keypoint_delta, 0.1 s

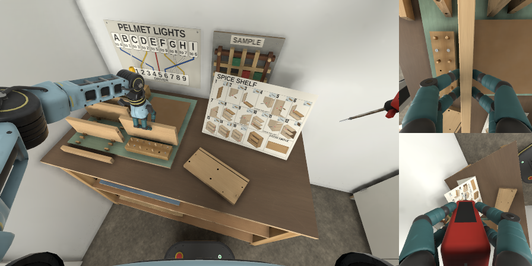R 402 180 219, 0 88 47, -64 36 -68, 30, tips 19 -22 130, 19 24 130, -19 26 130, -19 -25 130. L -230 537 463, 0 100 1, 26 -1 97, 10, tips 19 14 129, 19 -12 130, -19 -12 130, -19 14 130. Base. Head 0 52. Camera 664, 0 79 61, 100 0 0

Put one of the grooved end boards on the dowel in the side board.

R500499499491505490510495510t499535482i503448459m502446453r502553450 L500457500497500491502500511t500465475i500548451m500547451r500451451 B500500500 E499500
